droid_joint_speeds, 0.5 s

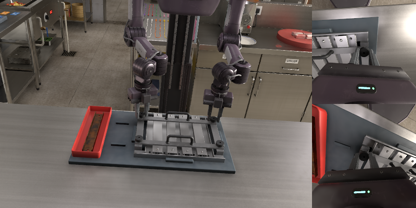R joints 3 1 -23 89 69 -93 108, 423 -166 67, 0 0 -100, -45 89 0, 29. L joints 3 -3 -1 88 -69 -93 -117, 421 133 68, 0 0 -100, 13 99 0, 28. Torso joints 906. Base. Camera 1433 -131 739, -85 2 -52, -2 100 7

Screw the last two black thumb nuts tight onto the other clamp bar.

[0.03, -0.01, -0.02, -0.03, 0.14, 0.00, 1.02, 1.00, 0.03, 0.00, 0.01, -0.03, -0.14, 0.00, -1.02, 1.00, 0.000, 0.000, 0.000, 0.000]
